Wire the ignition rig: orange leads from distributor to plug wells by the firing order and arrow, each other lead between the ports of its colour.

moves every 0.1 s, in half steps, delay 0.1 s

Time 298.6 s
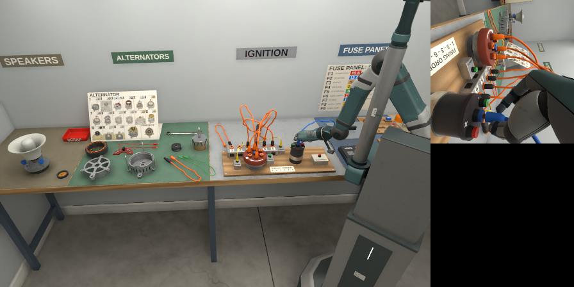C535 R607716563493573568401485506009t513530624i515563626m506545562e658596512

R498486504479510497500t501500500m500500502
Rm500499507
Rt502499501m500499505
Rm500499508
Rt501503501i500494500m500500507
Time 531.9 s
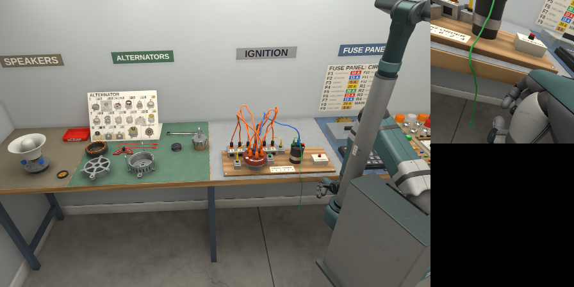C535 R625768515463592516530496595008t517531606i518563608m506544574e639631474

R503614512500514513500
R503610517499512511500
R499598524500510509500
R498584532502506505500
R495568538501502503500
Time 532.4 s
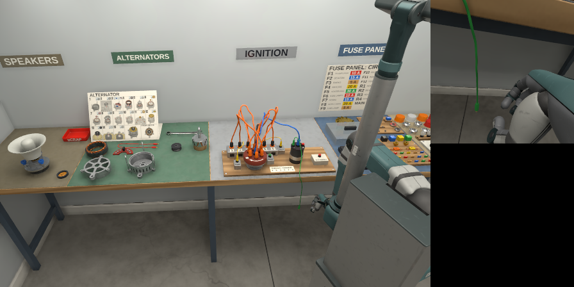C535 R624798520455587520541500591008t517531606i518563608m506544574e639663481

R495556538
R494546539
R493544537
R493542537
R494538535
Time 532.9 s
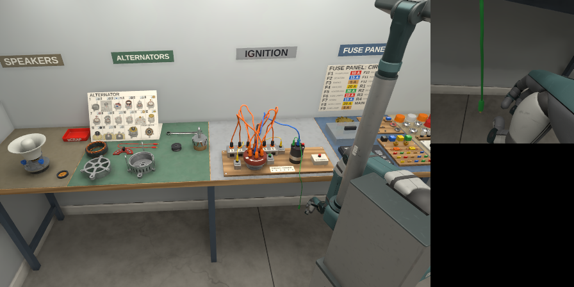C535 R622813530454587520541500591008t517531606i518563608m506544574e639680479

R497522521
R502508505
R503500499
hold
hold
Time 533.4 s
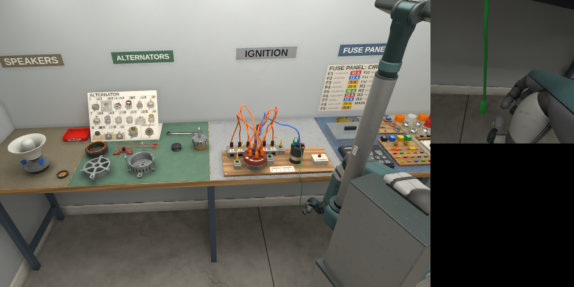C535 R621817534454587520541500591008t517531606i518563608m506544574e639687477

hold
R492502503500498500500
R483502507500496500500
R479502507500496500500
R479502507500496500500
R480502508502496501500
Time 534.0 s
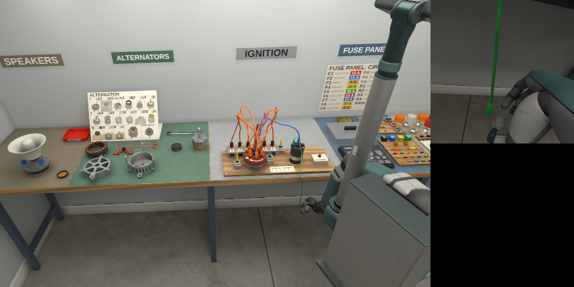C535 R618817535454587519539500592008t517531606i518563608m506544574e637688477

R481502507502496501500
R488500503
hold
hold
R500500500
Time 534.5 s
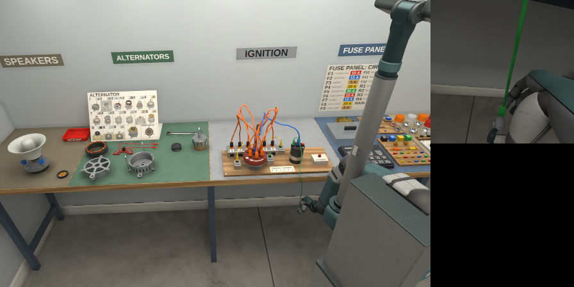C535 R614818536454586519537500593008t517531606i518563608m506544574e636689476

Rt501505500i501495500
hold
Rt500504500
Rt500502500i500495500
Ri500495500
Rt500499499i500498499
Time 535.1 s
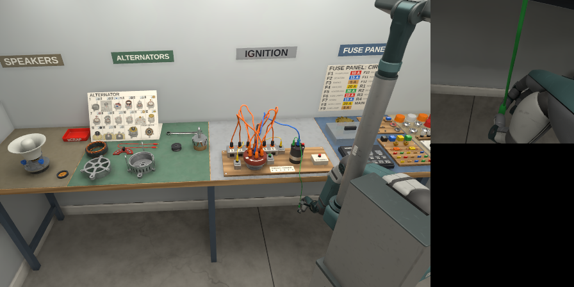C535 R614818536453586519537500593001t518535607i519558608m506543574e636689476

Rt501507495i502493495m500500497
Rt502514491i503487491
Rt502516490i503486490m500500497
Rt502516491i503484490m500500497
Rt502517490m500500497
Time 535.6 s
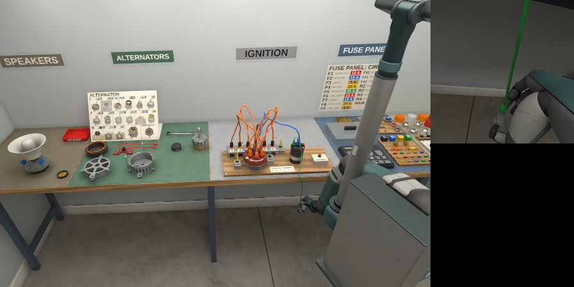C535 R614818536453586519537500593000t518535605i519556607m507544572e636689476

Rm500500497
Rm500500497
hold
Rm500500497
R500496496
R497482479500498500500m500500497
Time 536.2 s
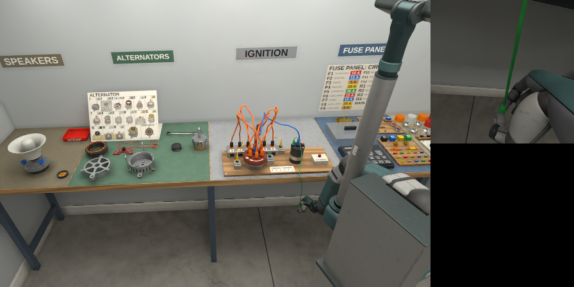C535 R614818536453586519537500593000t518536606i519556608m507544566e636689476

R493464459500496500500
R491456449500496500500
R490456446500496500500i504483489m500501499
R489452448500496500500
R486444451498494499500
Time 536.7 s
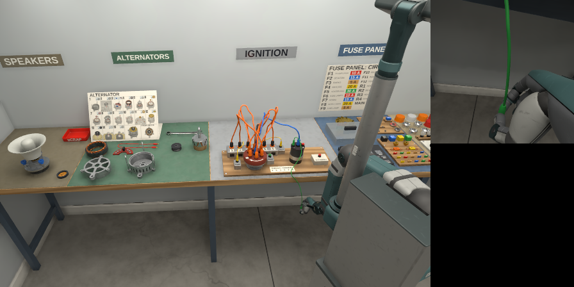C535 R613808524453587518534499594000t518535606i519556608m507544563e633678478

R478434458498494499500
R473422465500492500500
R468408474500492500500
R465400481499492502500
R462396486499492502500
